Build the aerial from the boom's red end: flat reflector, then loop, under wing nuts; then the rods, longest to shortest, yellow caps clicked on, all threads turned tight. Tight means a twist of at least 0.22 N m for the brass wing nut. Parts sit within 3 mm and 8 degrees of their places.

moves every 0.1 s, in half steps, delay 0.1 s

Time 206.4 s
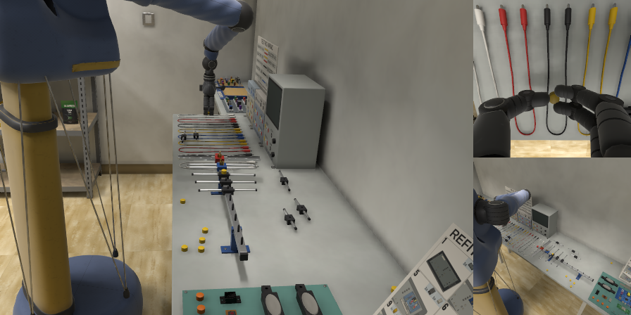C521 R474650790501600501505501400005t500485658i515513659m485513660e503521698

R512488382497514501500
R513488380497514501500
R513486380497514501500e550494399
R513486380497514501500e546490400
R513488378497516501500e541492396
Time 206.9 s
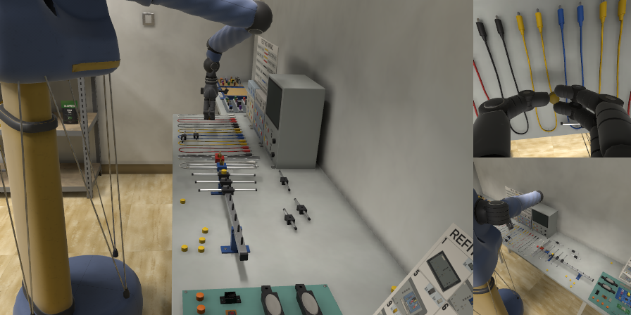C521 R478647757501600501492501400005t500485658i515513659m485513660e519520670

R512488382497516501500e535496393
R512488382497516501500e532492392
R512488382497514501500
R512486382497514501500
R512486382497516501500
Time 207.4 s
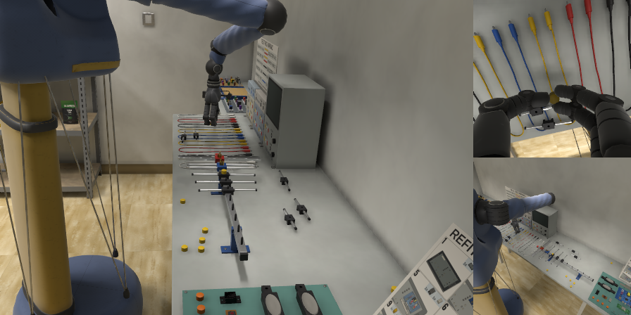C521 R482644724501600501478501403005t500485658i515513659m485513660e529517640

R512486382500516500500
R513486380500514500500e507482373
R512488382497514501500
R513486384497516501500
R513486384498514499500
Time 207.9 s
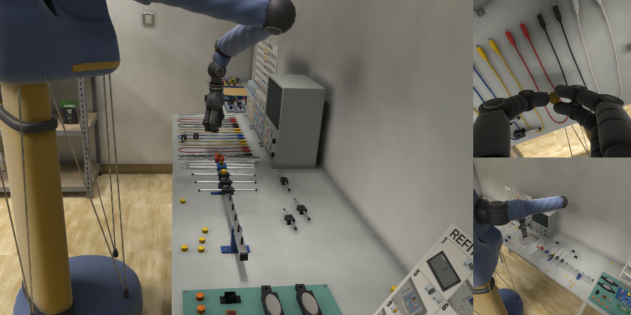C521 R486641691501600501464501407005t500485658i515513659m485513660e531513606

R511486383498514499500
R512488382497516501500e473476366
R512488382499516502500e462474361
R512486382500514500500e452474359
R512486382498514499500
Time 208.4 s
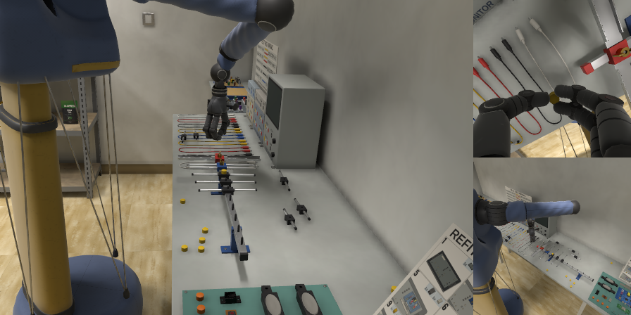C521 R491638658500600500450501413005t500485658i515513659m485513660e524508569

R511486383498514499500
R511486383500516500500
R513486384500516500500
R512486382498512499500
R511486383498510499500
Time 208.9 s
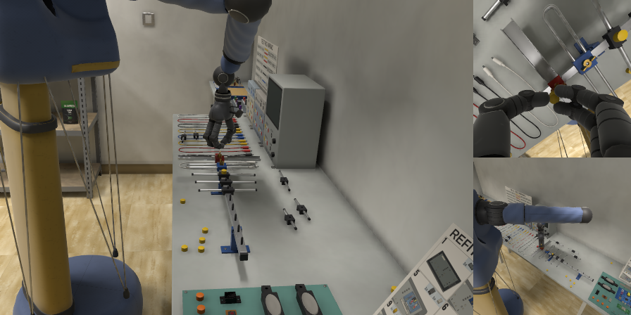C521 R495635625501600500439501421005t500485658i515513659m485513660e505501532

R512486382500510500500
R513486384500508500500
R512486382498506499500e391472408
R513490384498504499500e393478419
R513500389
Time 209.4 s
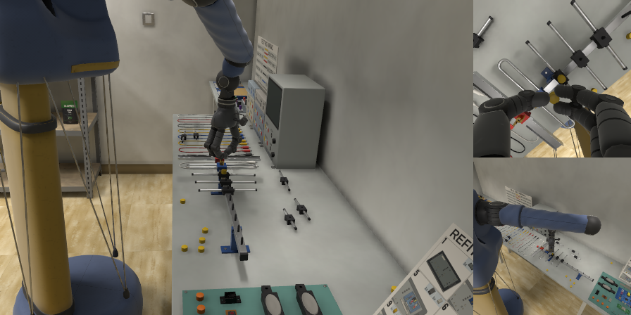C521 R499632591501600500433500426005t500485658i515513659m485513660e477492503

R509510400
R505524431
R503530471500502500500
R500520494
R500506500
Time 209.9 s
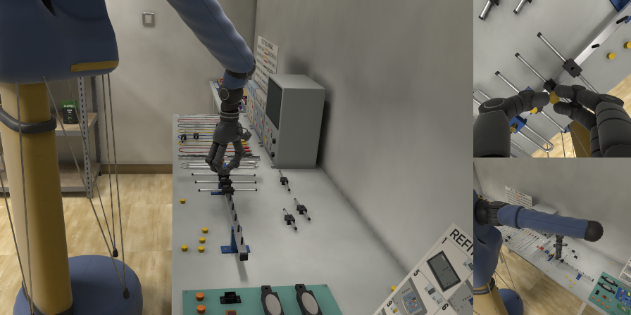C521 R501637572500600500432500426005t500485658i515513659m485513660e462488493

hold
hold
hold
hold
hold
R498496504
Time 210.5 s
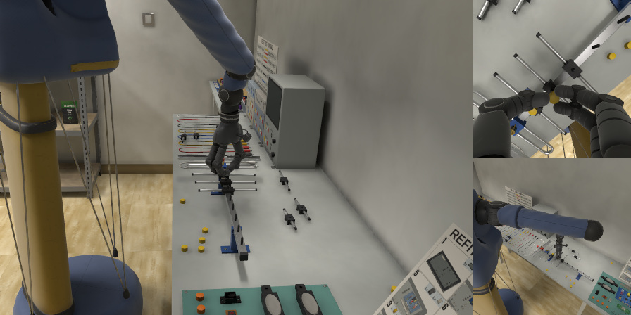C521 R501638572500600500432500427005t500485658i515513659m485513660e462488493

hold
hold
R497498501
hold
R497500501t500502500i500497498
R500504500
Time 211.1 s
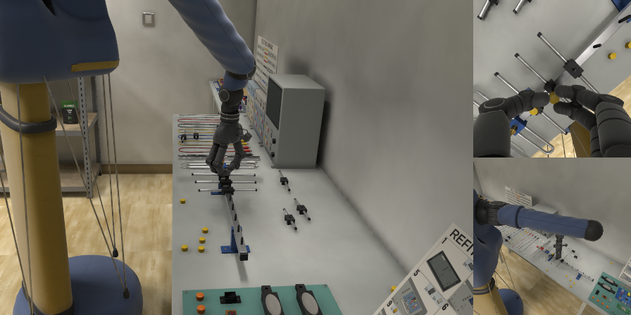C521 R501638573500600500432500427005t500485658i515513659m485513660e463488493

R502506501
R499506502t500501500i500498499m500498500
R499508502
R497508501
R497508501t500502499e502508501
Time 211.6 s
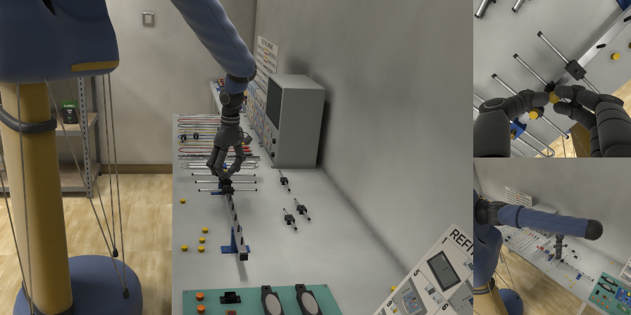C521 R502640573500600500432500426006t500484659i515513659m485513660e464488494

R498508499
R498508499
R497508501
R497508501
R497508501
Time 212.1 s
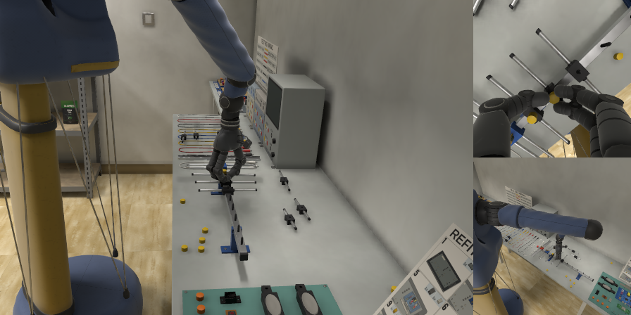C521 R502644573500600500432500426005t500484659i515512659m485513660e466489495

R497508501
R498496499i500499500m500498499
hold
Rt500502499
hold
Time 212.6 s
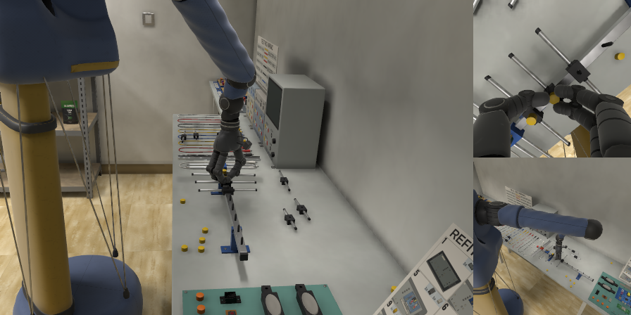C521 R502644573500600500432500426005t500485658i515513659m485513660e466489495

hold
hold
hold
R496498498t500501500i500499500m500499500
Rt500499500i500501500m500501500
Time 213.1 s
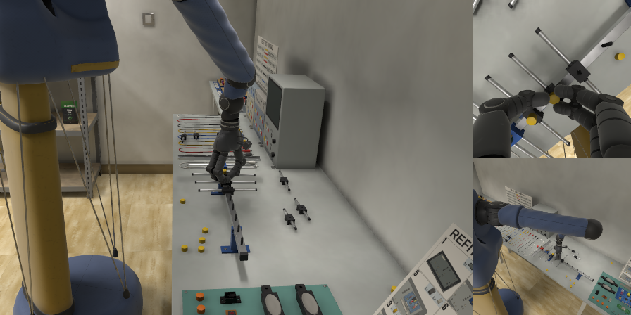C521 R502644573500600500432500426005t500485658i515513659m485513660e466489495

Rt500498500i500502500m500502500
Rt500496500i500504500m500504500
R497496501t500496500i500505500m500505500
R496484500t500495500i500505500m500507500
R496474498t500497500i500504501m500504500
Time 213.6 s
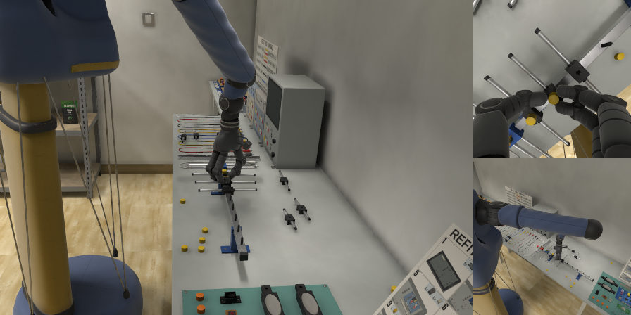C521 R502644572500600500432500426014t500480658i515517659m485517660e466489495

R494472498
R490478494
R485488485
R482498482i500501500
R486504488
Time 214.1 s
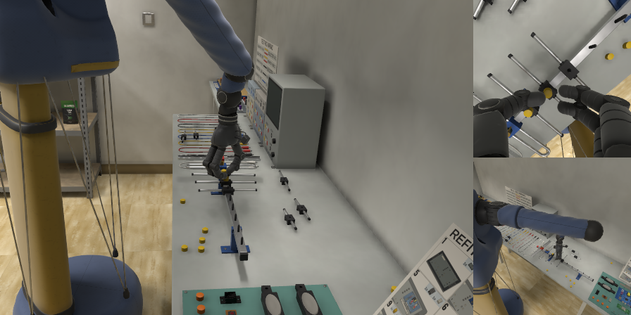C521 R499639570500600500432500427019t500478658i515520660m485520660e461487492

R492508494
R496514498
R498516499e506510502
R498514499t500500501
R496516498
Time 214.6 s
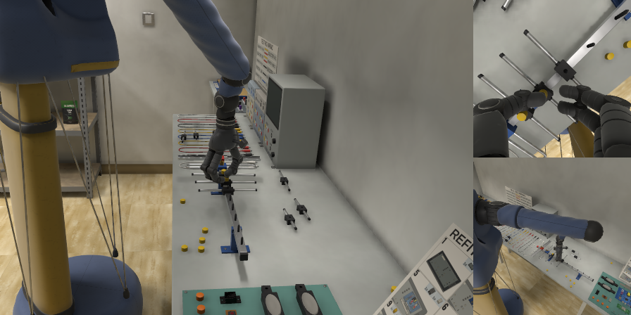C521 R498642569501600500432501426019t500479656i515521660m485520660e460487492

Rt500498504
hold
Rt500497506
Rt500497507
Rt500493507i500502500m500503500
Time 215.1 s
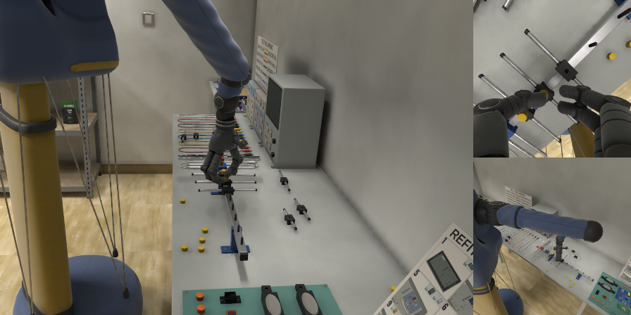C521 R499642569501600501432502426018t500480655i515521660m485520660e460487492

R493502495497506501500t500492508
R494490489497516501500t500492508i500502500
R491480470498542504500t500492507
R485476448498566504500e442490472
R477480425497580501500t500500499e419488465
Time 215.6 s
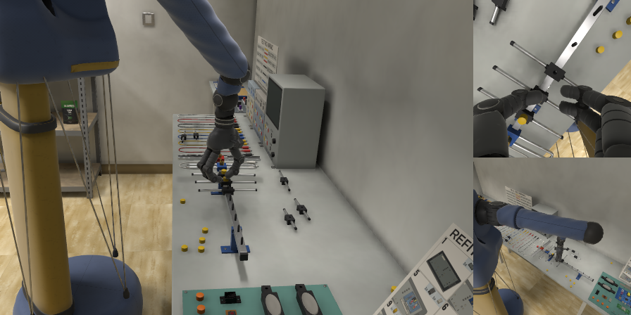C521 R497639564500600501417501444028t500472663i515523660m485523660e456486490

R472488406498588499500t500504496e409484463
R470500399500588500500t500504495e408488466
R471514397500588500500e420494474
R474538405498586499500e435514480
R479556420498586499500e458526487
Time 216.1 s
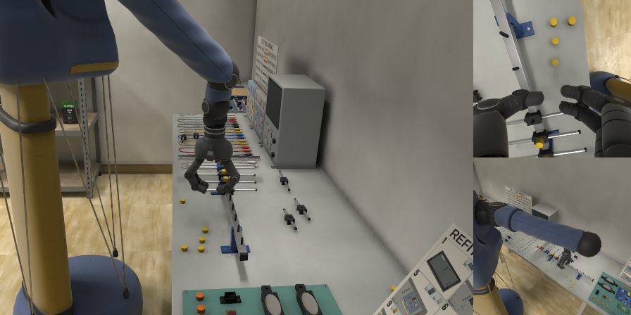C521 R490640538500600500403500523025t500475659i515523660m485523660e432483480

R486574445498580499500e489542495
R491576468498566499500e508546501
R495560487498540499500e517538505
R498538499500516500500e521526507
R498516504500504500500e516514504
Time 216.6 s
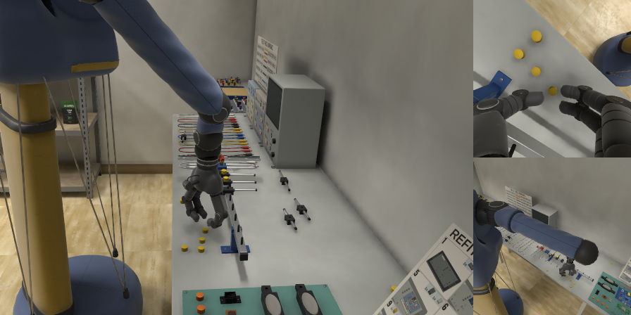C521 R487659526500600500432500573025t500475658i515523660m485523660e427492479

hold
hold
R499498502
hold
hold
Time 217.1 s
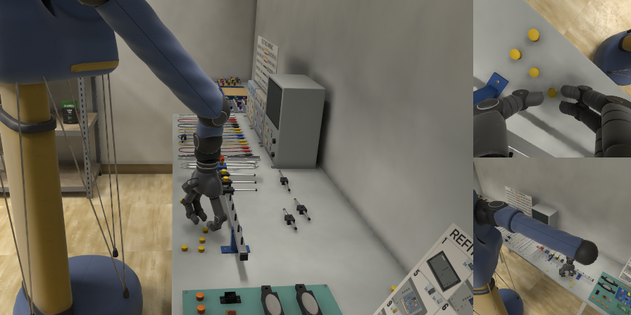C521 R487660526500600500432500573025t500475658i515523660m485523660e428494479

hold
R501498503
hold
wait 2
R499500502
R499504502
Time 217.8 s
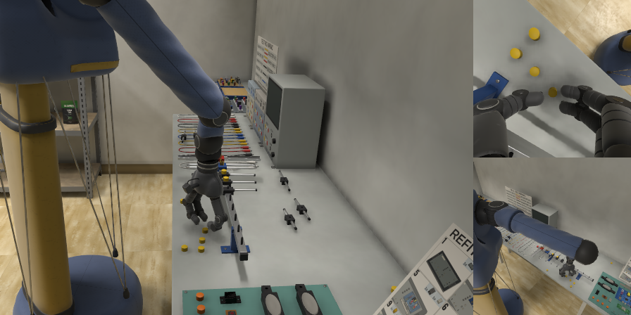C521 R487661526500600500432500573025t500475658i515523660m485523660e429494479

R499508502
R499510502
R499508502
R499508502
R499508502
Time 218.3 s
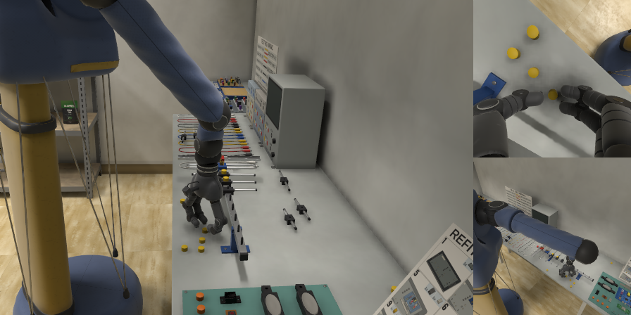C521 R487663526500600500432500573025t500475658i515523660m485523660e430495480

R499508502
R499508502
R499508502
R499508502e507514503
R499508502
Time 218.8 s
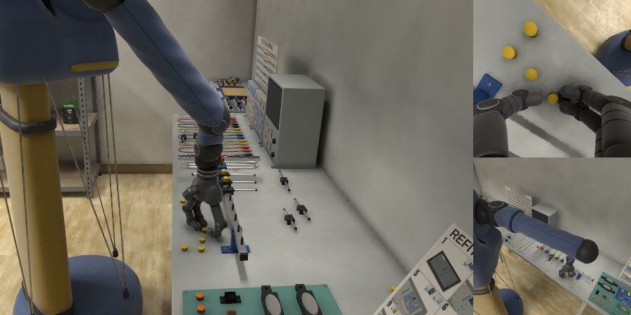C521 R487666526500600500432500573025t500475658i515523660m485523660e433496481

R499498502
hold
R499498502
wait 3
Rt500500501
Rt500504500i500495500m500495500
hold
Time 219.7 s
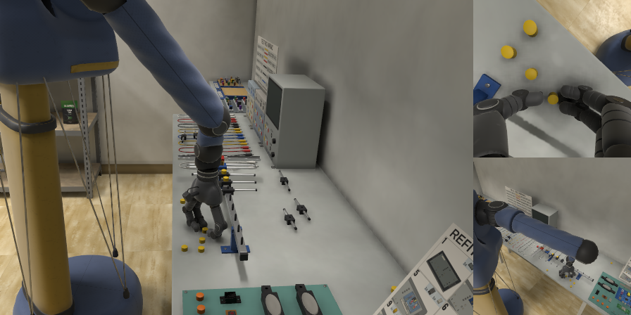C521 R488667527500600500432500573025t500475658i515523660m485523660e432497480

R497498501t500504500i500495500m500495500
Rt500503500i500495500m500495500
Rt500503500i500495500m500495500
Rt500503500i500495500m500495500
Rt500504500i500495500m500495500
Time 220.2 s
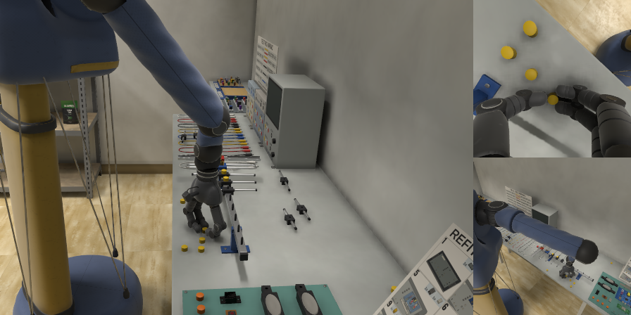C521 R487667526500600500432500573011t500481658i515515660m485515660e432497480

Rt500499500i500495500m500500501
Ri500495500m500501500
Rt500501500i500500499m500499500
Rt500504499i500500499m500498499
Rm500497499
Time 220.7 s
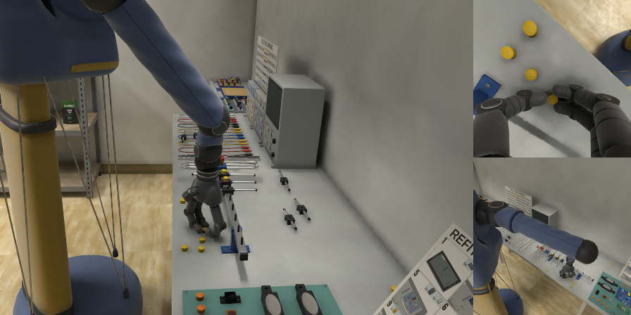C521 R487667526500600500432500573007t500481659i515510660m485514660e432497480

R499492502
R499482502i500498499m500497499
R499468502m500497499
R499452502
R501434507498498499500t500503499m500497499e475476492
